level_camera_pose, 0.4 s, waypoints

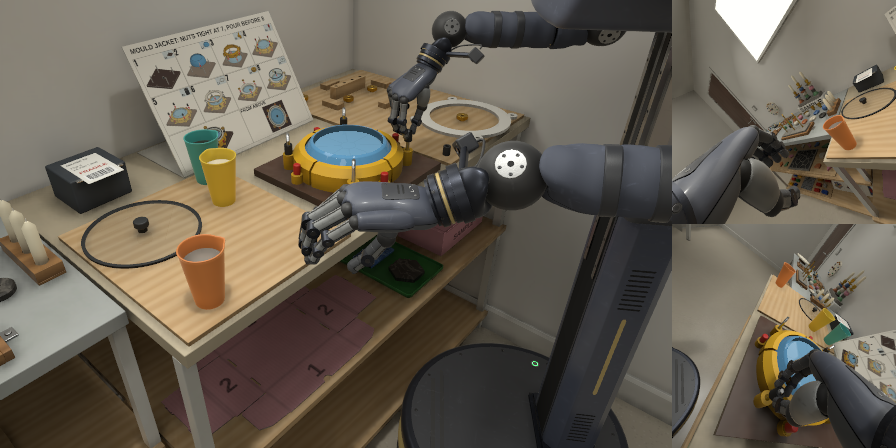R 157 495 1093, 0 100 0, -84 0 -55, 8, tips 15 37 124, 24 62 125, 6 57 125, -10 43 56, -22 42 51. L -3 396 519, -50 87 1, 86 50 -2, 44, tips 15 -18 124, 21 -76 125, 4 -77 125, -12 -77 121, -27 -78 109. Base. Camera 1396, 0 56 83, 100 1 0
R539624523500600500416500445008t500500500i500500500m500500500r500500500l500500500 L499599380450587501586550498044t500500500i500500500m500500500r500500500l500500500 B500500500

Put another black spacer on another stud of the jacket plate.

R539628523500600500416500445013t500497500i500503500m500504500l501499501
